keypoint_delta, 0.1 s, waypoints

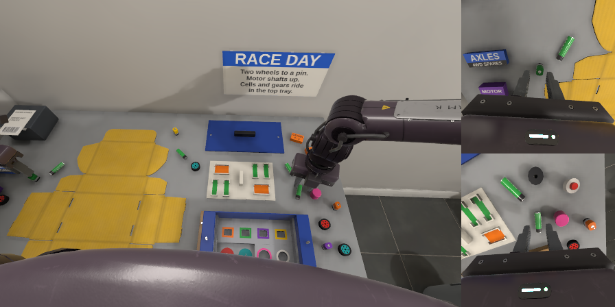R 219 584 265, 0 100 0, 95 0 -32, 29. L -648 584 312, 0 100 -1, 98 0 -20, 30. Base. Head 7 57. Camera 640, 0 84 54, 100 0 0

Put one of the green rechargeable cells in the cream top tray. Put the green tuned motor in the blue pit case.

R502500500499501500498501500 L501500499500500499500499500 B500499500 E498499
